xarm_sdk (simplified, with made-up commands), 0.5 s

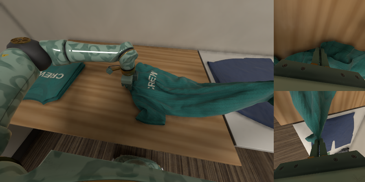R 414 -385 264, 26 -28 -92, 96 8 25, 4. L 509 99 26, 1 0 -100, 100 0 1, 4. Base. Head 9 54. Camera 190 11 447, 58 9 -81, 15 -99 0
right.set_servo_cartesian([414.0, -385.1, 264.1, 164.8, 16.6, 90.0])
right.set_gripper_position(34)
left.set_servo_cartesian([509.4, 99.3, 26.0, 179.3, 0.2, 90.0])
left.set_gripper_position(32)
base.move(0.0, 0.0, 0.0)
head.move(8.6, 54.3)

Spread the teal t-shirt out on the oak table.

right.set_servo_cartesian([414.7, -376.1, 288.6, 160.0, 13.9, 89.6])
right.set_gripper_position(0)
left.set_servo_cartesian([502.8, 122.1, 95.8, 174.9, -0.1, 90.0])
left.set_gripper_position(17)
base.move(0.0, -0.1, 0.0)
